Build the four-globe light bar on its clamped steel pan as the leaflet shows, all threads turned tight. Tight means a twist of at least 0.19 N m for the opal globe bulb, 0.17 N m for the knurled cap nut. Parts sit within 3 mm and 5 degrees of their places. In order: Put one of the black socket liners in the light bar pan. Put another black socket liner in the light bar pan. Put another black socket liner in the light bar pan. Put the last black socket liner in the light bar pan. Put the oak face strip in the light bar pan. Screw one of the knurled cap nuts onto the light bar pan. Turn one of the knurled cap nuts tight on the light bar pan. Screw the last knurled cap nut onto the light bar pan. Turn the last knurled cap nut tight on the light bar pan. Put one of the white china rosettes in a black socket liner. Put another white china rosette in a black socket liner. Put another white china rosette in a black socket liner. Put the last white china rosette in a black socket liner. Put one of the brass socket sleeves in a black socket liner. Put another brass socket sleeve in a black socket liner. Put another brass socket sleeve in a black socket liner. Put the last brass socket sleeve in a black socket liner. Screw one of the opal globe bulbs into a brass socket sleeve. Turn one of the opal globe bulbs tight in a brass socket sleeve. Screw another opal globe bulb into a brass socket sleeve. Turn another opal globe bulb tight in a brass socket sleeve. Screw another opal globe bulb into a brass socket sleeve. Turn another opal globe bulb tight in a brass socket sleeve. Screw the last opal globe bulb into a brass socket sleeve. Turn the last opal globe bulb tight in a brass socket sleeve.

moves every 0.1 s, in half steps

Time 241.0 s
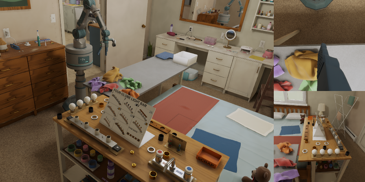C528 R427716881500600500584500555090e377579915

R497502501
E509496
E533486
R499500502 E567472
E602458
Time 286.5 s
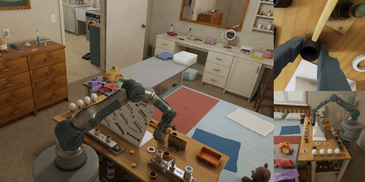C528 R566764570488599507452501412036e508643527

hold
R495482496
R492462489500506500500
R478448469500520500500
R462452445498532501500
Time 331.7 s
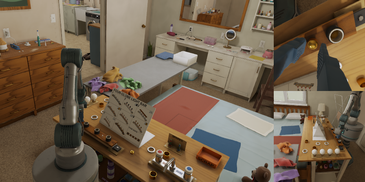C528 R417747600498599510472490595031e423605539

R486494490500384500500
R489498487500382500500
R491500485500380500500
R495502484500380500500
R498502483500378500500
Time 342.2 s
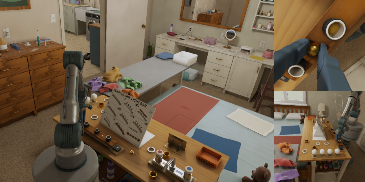C528 R417754593497600491467490406024e423611547

R489502506501622502500
R491502508501622502500
R494502511501622501500
R496500512501622503500
R499500513501622503500
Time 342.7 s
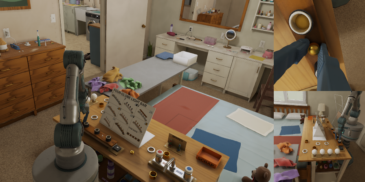C528 R415754596490600498402490483024e424610546

R502500513502622502500
R504500512502620502500
R509500510500620502500
R511500508501618502500
R512500506501614502500
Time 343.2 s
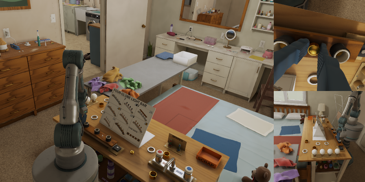C528 R416754599494600507436491577024e424609544

R513500503503610500500
R513500500502610501500
R513500498502610501500
R513500495502612500500
R512500493502610500500
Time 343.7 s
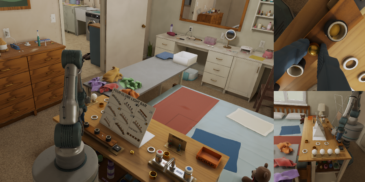C528 R419754600502600510517490598024e422609544

R510500493502596499500
R507500492502576499500
R505500494502546499500
hold
hold
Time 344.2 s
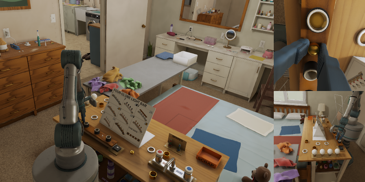C528 R421754599508599507573490567024e421610544

hold
R500500497501500499510
R500500497501500499507
hold
hold
R499500499500488500500
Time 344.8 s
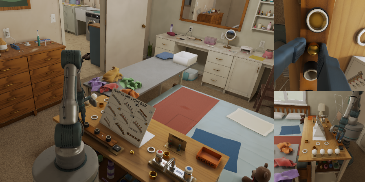C528 R421754599508599507574489567031e421610544

R499500501500464500500
R494494506500436500500
R491482505500410500500
R488470504500392500500
R487466501500386500500
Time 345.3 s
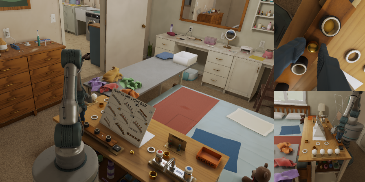C528 R419751600503599510523490597031e422607542

R485468497500386500500
R486478494500386500500
R487490492500384500500
R489498489500382500500
R490500486500380500500
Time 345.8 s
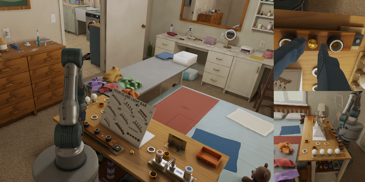C528 R416746599494599508439490578031e424605539

R491500483500380500500
R495500482500380500500
R499502481500380500500
R503502481500380500500
R505502484498380500500
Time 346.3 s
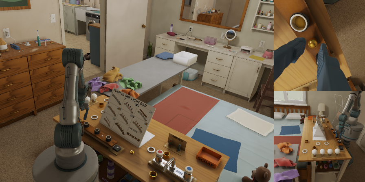C528 R415746595490599498404490475031e425606540

R508500485499380498500
R510500485499380497500
R511500486500380500500
R515502490500380500500
R518502495499380498500
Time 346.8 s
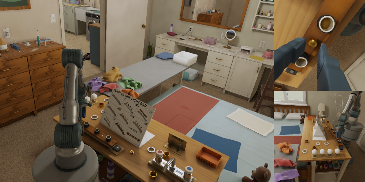C528 R417746593497599490474490404031e424607541

R516502498499380498500
R514506501500380498500
R514516504500382498500
R512528507501382498500
R511536509500380500500
